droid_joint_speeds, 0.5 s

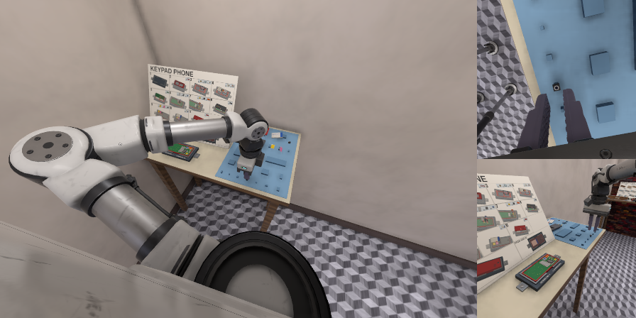R joints -81 107 88 134 77 80 -138, 576 76 49, 1 1 -100, 100 -8 1, 17. Torso joints 567. Camera 244 20 531, 62 17 -77, 27 -96 0

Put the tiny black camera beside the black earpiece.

[0.00, -0.01, 0.02, 0.01, 0.02, -0.02, -0.01, 0.85, 0.000]
